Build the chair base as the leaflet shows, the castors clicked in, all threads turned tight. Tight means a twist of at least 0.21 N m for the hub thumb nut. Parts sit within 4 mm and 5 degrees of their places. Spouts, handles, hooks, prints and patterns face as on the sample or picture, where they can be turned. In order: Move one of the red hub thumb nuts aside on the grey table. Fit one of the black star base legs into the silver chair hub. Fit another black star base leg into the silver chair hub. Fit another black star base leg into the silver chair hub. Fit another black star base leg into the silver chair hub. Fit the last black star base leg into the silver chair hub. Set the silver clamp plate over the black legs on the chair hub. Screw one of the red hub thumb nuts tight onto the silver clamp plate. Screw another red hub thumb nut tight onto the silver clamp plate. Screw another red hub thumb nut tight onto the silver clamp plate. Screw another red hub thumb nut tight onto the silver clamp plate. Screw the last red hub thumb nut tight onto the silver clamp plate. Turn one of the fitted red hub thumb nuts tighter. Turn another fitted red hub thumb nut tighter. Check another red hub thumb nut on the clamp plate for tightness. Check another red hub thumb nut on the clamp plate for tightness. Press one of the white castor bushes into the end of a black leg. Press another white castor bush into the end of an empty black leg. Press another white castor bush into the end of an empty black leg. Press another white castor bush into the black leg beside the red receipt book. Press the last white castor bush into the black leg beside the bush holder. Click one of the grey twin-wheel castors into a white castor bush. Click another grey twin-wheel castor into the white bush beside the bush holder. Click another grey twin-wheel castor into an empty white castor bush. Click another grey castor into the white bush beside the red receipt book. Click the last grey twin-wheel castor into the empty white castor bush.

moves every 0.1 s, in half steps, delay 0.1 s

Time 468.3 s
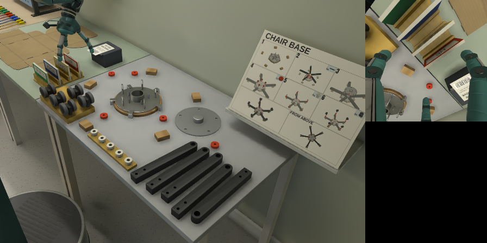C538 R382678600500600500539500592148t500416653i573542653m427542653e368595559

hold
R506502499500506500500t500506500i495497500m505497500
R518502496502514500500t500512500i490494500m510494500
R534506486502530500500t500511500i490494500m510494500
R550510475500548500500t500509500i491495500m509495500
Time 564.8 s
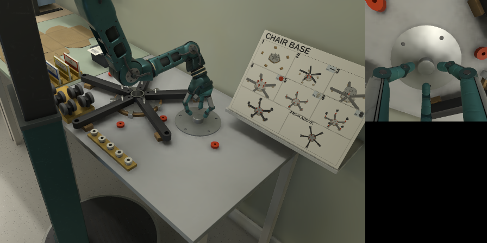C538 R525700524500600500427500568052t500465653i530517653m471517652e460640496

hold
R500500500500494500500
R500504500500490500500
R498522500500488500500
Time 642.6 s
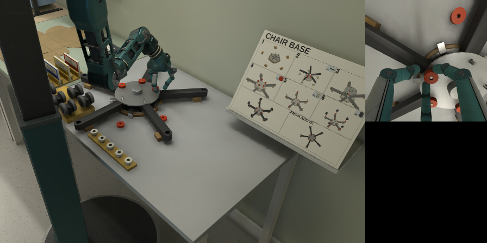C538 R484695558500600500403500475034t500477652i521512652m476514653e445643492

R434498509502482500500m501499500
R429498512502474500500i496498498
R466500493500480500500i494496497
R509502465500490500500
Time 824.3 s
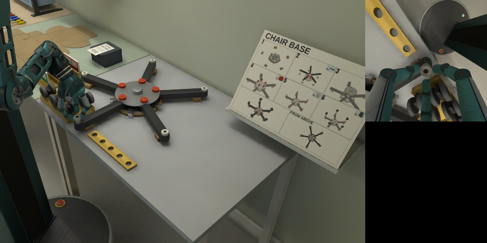C538 R411691500500600500405500531031t500476652i521512652m480512652e386631441

Rt500499500
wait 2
Rt500504500i497498500m504498500
hold
R498500502t500504500m504498500
Rt500504500i497498500m504498500
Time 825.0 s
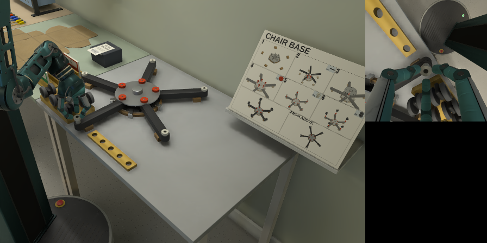C538 R411691500500600500405500531027t500478652i519511652m482511652e386631441

Rt500504500i497498500m504498500
Rt500504500i497498500m504498500
Rt500504500i497498500m504498500
Rt500504500i497498500m504498500
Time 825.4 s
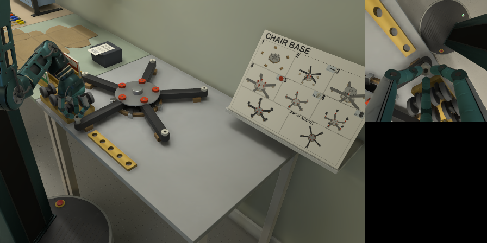C538 R410691501500600500405500531018t500483652i516509652m486508652e386631441

Rt500504500i497498500m504497500
Rt500504500i496498500m504498500
Rt500504500i496498500
Ri496498500
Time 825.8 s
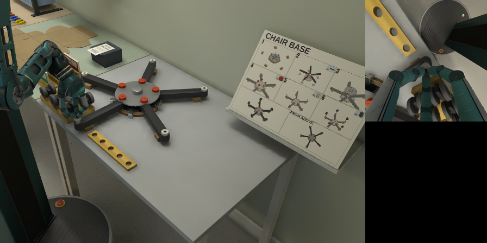C538 R410691501500600500405500531008t500488652i512507652m490506653e386631441

Rt500502499i497498499m504498498
Rt500508496i490494494m512493493
Rt500501500i498499499m502499499
Rt500501500i498499499m502499499
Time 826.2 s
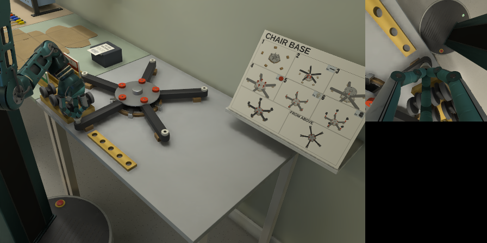C538 R410691501500600500405500531001t500491652i508505652m493504652e386631441

hold
Rt500499501i501500502m498501501
hold
Ri500500501
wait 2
R500502500
R500508498
R500514498
R499520496
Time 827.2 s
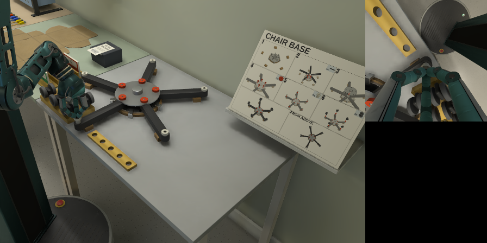C538 R410691501500600500405500531002t500491652i508505652m492505652e386631441

R499526496t500499500
R499532496498500502500i502501501
R499534496t500498501
R499538494497500503500
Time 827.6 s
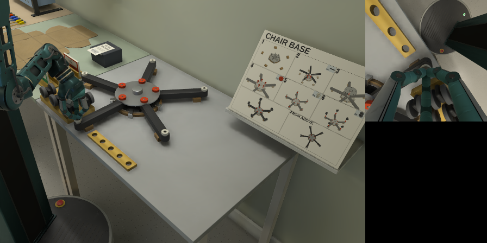C538 R410694501500600500405500531000t500492651i507504651m492504651e386631441

R499534494t500498501i501501501
R499528494t500503498i495497497m505497497
R499524494t500507497i489494494m511494494
R499524494t500512493i483490489m516491489
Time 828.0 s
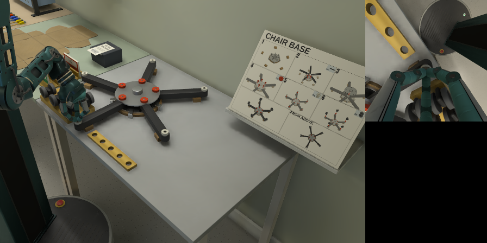C538 R411696501500600500405500531000t500492650i506504650m493504650e386631441

Rt500516491i479488485m521488485
Rt500516491i478487484m522487484
Rt500516491
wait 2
R497516497t500512493i482490487m517490487
R498508498500500500500t500494500i500500497m500500497
R498500498t500475503i521512502m479512502
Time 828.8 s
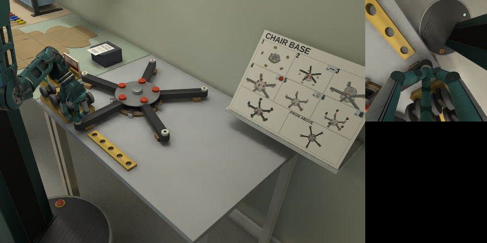C538 R411696501500600500405500531000t500493649i506503650m494503650e386631441

R500490500t500469503i529516503m472516503
R500486498502508502500t500471503
R501486494504518501500t500487500
R499486486509534502500t500496500
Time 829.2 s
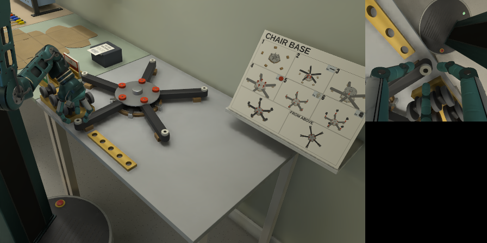C538 R410694500500600501406500535057t500461652i531518652m469518652e386631441

R498486480511550504500
R498488474513560505500
R497492470513564505500
R495498466513566505500
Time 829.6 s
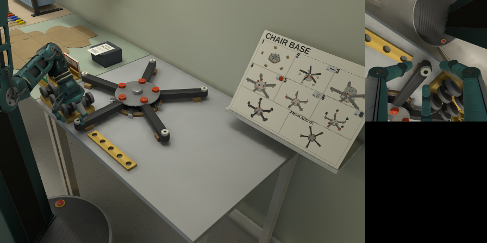C538 R410692496499599510426493567063t500460652i534520652m466520652e383630438

R493504467513566505500
R489510468512566506500
R487514470512566506500
R486516476512566506500
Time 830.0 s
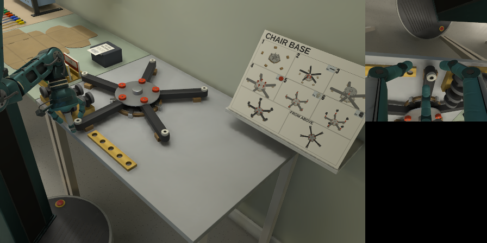C538 R408693489503598519466483593063t500460652i534520652m466520652e378628433

R483518481510566508500
R480518486508566508500
R479518490508568506500
R480516494504568507500
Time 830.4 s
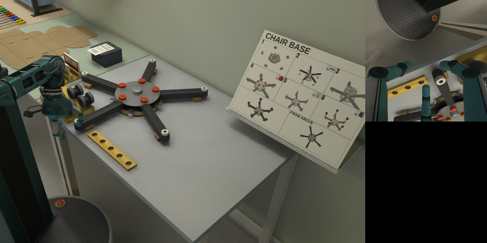C538 R405696486509597524515475596063t500460652i534520652m466520652e373626431

R481514498502568508500
R481508506502568510500
R481504508500568510500
R482498512498566511500
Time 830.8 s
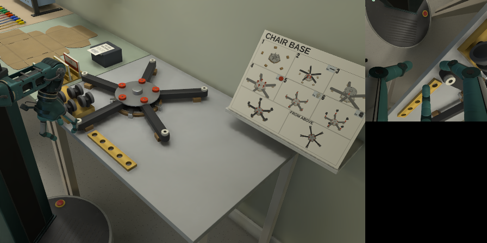C538 R400699486514597519561476576063t500460652i534520652m466520652e371626431

R483494514497566513500
R484490518497566513500
R486486522497566513500
R488480527497568513500
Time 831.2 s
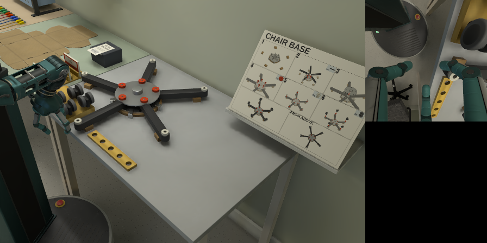C538 R397697489513599510591484538063t500460652i534520652m466520652e371627433

R489476531499568513500
R491474533498566511500
R493470534498568511500
R494468538498568511500
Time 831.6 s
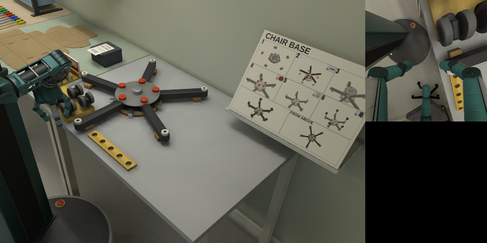C538 R394692495508600503599493490063t500460652i534520652m466520652e372628436

R497470542500568510500
R500472545502568508500
R502474547501568506500
R503480549501568504500
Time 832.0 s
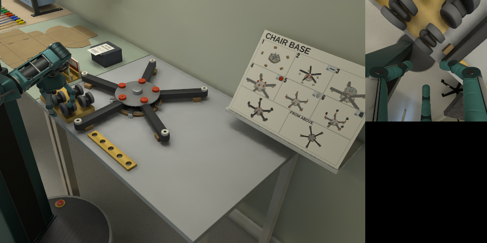C538 R394686504502600501582499443063t500460652i534520652m466520652e374629437

R505486548501566504500
R509494547500564502500
R510500545500560500500
R508502535500548500500
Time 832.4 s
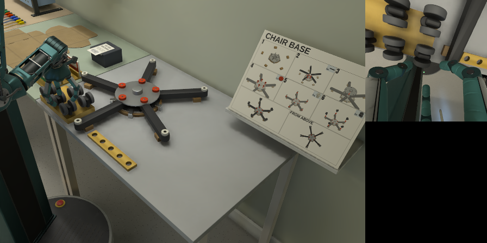C538 R395683515500600500546500411063t500460652i534520652m466520652e378629438

R506502525500532500500
R503502512500516500500
hold
hold
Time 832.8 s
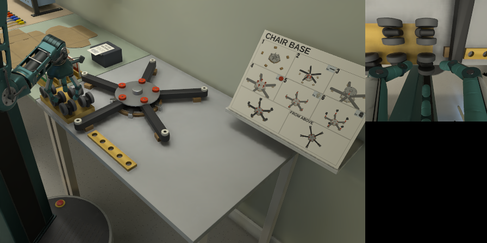C538 R396684519500600500527500404063t500460652i534520652m466520652e381630440

hold
hold
R500512500
R500524500
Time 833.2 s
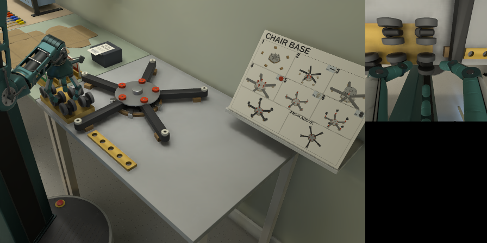C538 R396684519500600500527500404063t500460652i534520652m466520652e381630439

R502538500
R502548500
R500542500
R500528500
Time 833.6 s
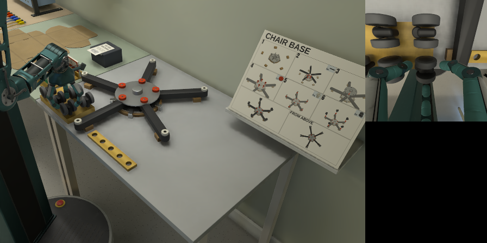C538 R396692519500600500527500404063t500460652i534520652m466520652e381630440

R500514500
hold
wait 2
R500500500t500505500i495497500m505497500
Rt500511500i490494500m510494500
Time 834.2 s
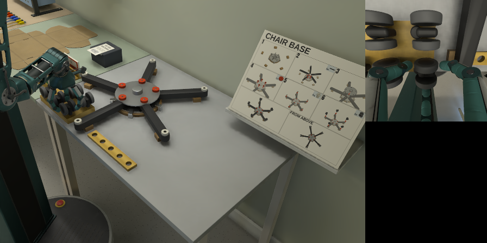C538 R396695519500600500527500404063t500460652i534520652m466520652e381630440

Rt500512500i490494500m510494500
Rt500502499i496498499m503498499
Rt500509496i486492494m511494495
Rt500517493i477487489m520489490
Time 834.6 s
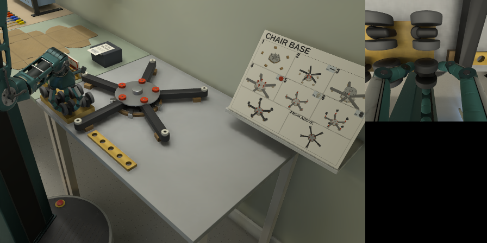C538 R396695519500600500527500404052t500465653i531518654m472516653e381630440

Rt500520492i475485488m522487489
Rt500519493i476486489m521488490
hold
hold
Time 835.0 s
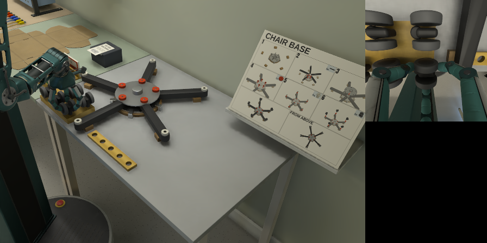C538 R396695519500600500527500404049t500466652i529517652m473515651e381630440

R500484500
R500468500
R500456500
R503448497500502500500
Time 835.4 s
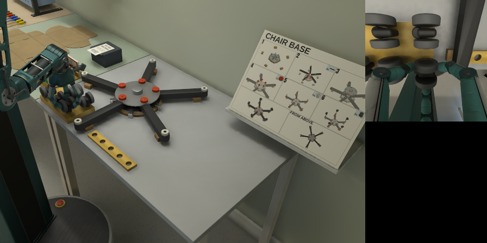C538 R396691519500600500527500404049t500466652i529517652m473515651e381630439

R517436494500506500500
R534430488500510500500
R563446478498516498500i476485488m520489491
R589468466498522498500i476485488
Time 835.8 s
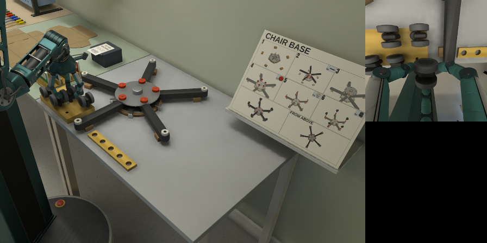C538 R402677517500600500522500402049t500466652i529517652m473515651e380630440

R602486463498526498500i477485488
R606496462498526498500i477485489
R606502460498524498500i477485489
R606502460498520498500i477485489
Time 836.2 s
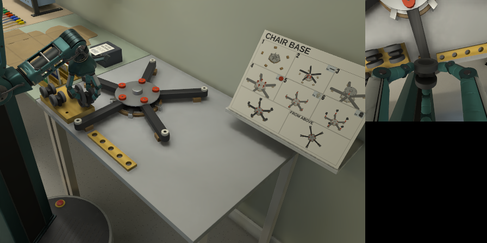C538 R423675509500600499504499400049t500466652i529517652m473515651e375631448

R608500461497518497500i477484489
R608500461497514497500i477484489
R606500462498510498500i477484489
R606500462498508498500i477484489
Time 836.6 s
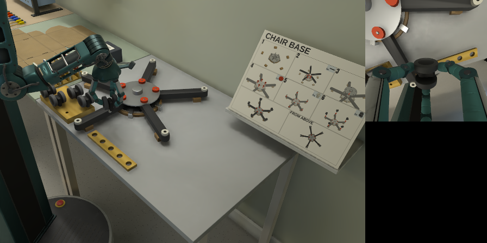C538 R445675501501600498492498400049t500466652i529517652m473515651e383633459

R606498460497504497500i477484489
R604498460i477484489
R604500460498496498500i477484489
R604500462496494499500i477484489
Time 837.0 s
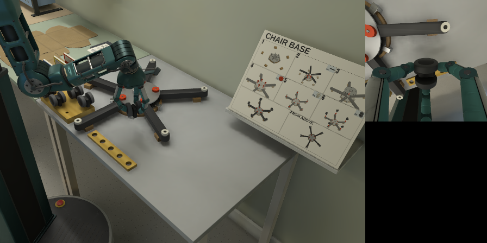C538 R468675492502600497490497401049t500466652i529517652m473515651e400633464

R600498463498494498500i477484489
R591500465498492498500i477484489
R562510476i478483489
R534518488500496498500i478483489m519489492
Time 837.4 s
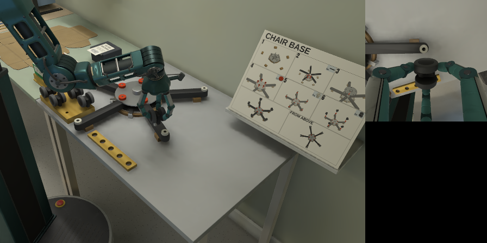C538 R488675484502600495495495400049t500466652i529517652m473515651e419627464

R511514495500498498500i478483489
Ri478483489
R498500500i478483489
Ri478483489
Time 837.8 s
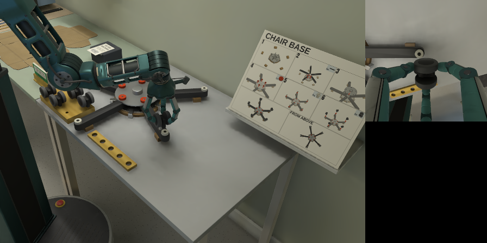C538 R491678483503600495496495400049t500466652i529517652m473515651e423626464

Ri478483489
Ri478483489
Ri478483489
Ri478483489
R500500502i478482489
R509500504i478482489
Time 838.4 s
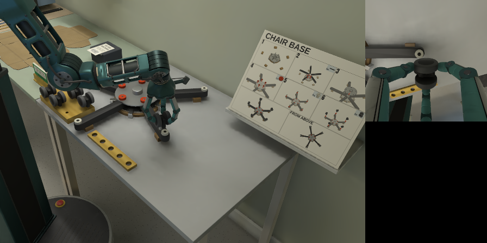C538 R491678483503600495496495400049t500466652i529517652m473515651e423626464

R518502508i478482489
R521510510i478482489
R516518509i478482488
R509518504i478482488
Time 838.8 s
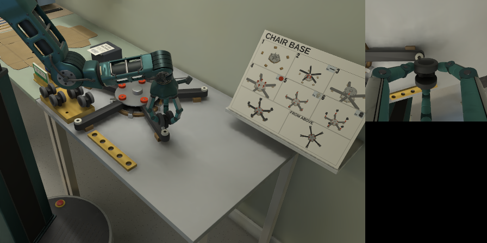C538 R494679485503600495496495400049t500466652i529517652m473515651e426625464

R502514502502500498500i478482488
R500512500i478482488
R500510500i478482488
R502506500i478482488
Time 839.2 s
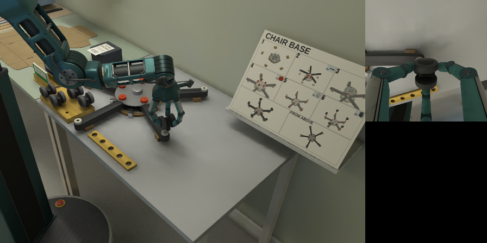C538 R495682486504600495496495400049t500466652i529517652m473515651e426624465

R500502500i478482488
Ri478482488m518489492
Rt500519493i478482489
R500500500t500523491i474479485m523487490
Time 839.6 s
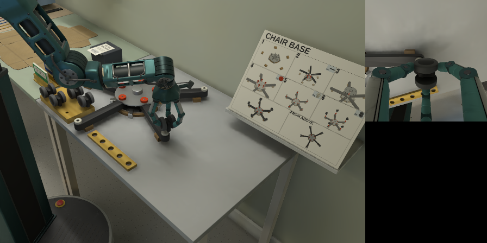C538 R495683486504600495496496400049t500466652i529517652m473515651e426624465

R502508502t500531485i465475476m532481481
R505516503t500532485i464474475m533481481
R504512501i463474474m533481480
Rt500532485i463474475
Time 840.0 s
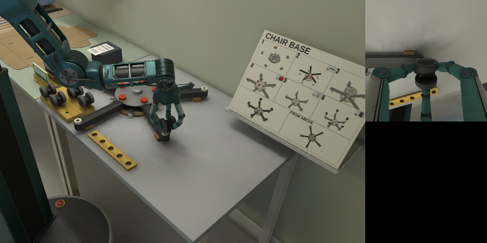C538 R496685486503600495496495400048t500467651i529517652m474515651e427624465

R500500500500500500500i463474475m532481481
Ri463474475
Ri463474474
R500506500i463473474
R498514500i463473474
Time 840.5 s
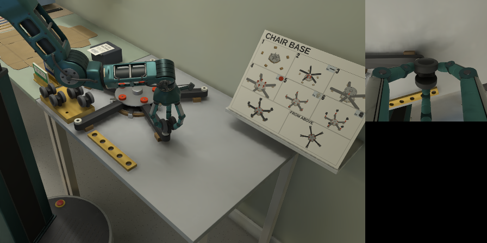C538 R496685486504600495496495400048t500467651i529517652m474515651e427624465

R498518498i463473474
R496518499498500502500t500532484i463473474
R493522497i463473474
R493526497499500504500t500531486i463473474
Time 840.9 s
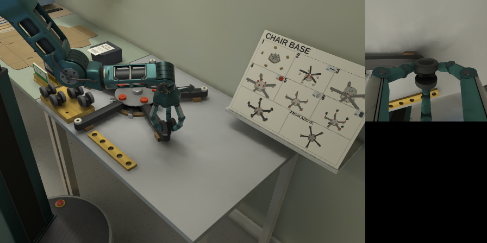C538 R496687486504600495496496400048t500467651i529517652m474515651e428624465

R493526497t500530486i462478476m535480477
R494524499
R496514499
R498504500498500500500
R500496502
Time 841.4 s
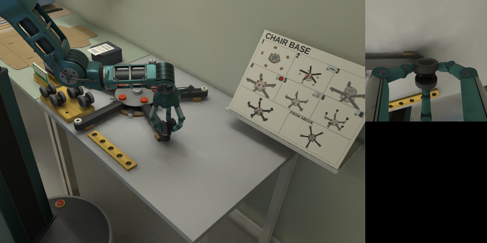C538 R495688486504600496496496400047t500467651i529517651m475515650e428623465

R502490502500500498500
R502490502
hold
hold
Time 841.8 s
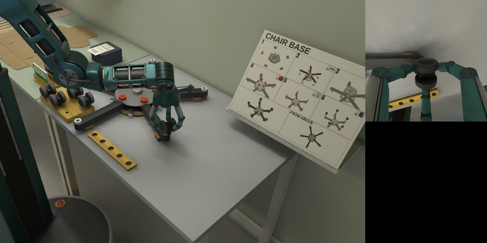C538 R496687486504600496496496400047t500467651i529517652m475515651e426624465

R502496502t500516494i479488491m519489491
R500498500t500499500i499500500m501500500
Ri501500500m499500500
R500496500t500499500i501500500m499500500
R500484500t500499500i501500500m499500500
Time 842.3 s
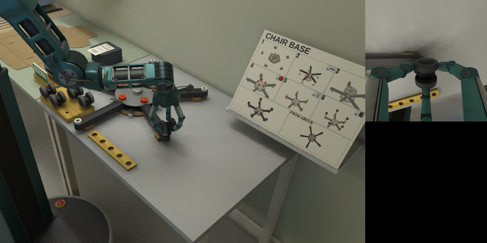C538 R495687486505600496496496400052t500465651i531518652m473516651e426624465

R496466501t500498500i501501500m499501500
R481448506500502502500i502501500
R460442515500504502500t500500499
R430462528500506502500t500499500i502501500m496502500
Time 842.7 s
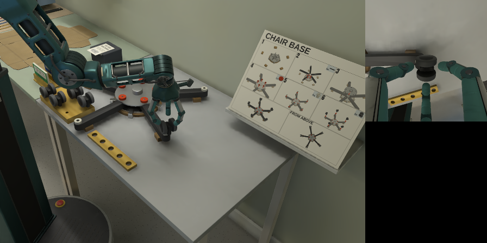C538 R494680486505600496495496400055t500463651i532518652m471517652e425625465

R406486539500508502500t500498501m495503501
R395500544500508502500
R395502544500506502500
R395502544
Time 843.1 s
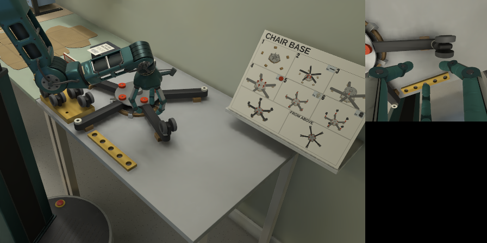C538 R477675494504600496490496401060t500461652i534519652m467519652e409631466

R397500542502500502500m499501500
R397500542502498502500t500499500
R397502544503496503500
R397502544503492503500
